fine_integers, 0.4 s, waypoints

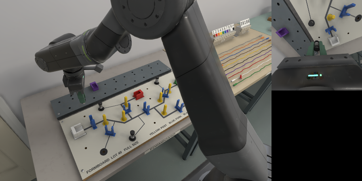R 602 221 104, 1 0 -100, -92 39 -1, 16. Base. Camera 100 306 591, 60 -41 -69, -55 -83 2
60245,22087,10431,-17357,26155,-81,1635,0,0,0

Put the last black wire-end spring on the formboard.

44172,23294,9437,-17388,26201,-41,0,8,-7,0
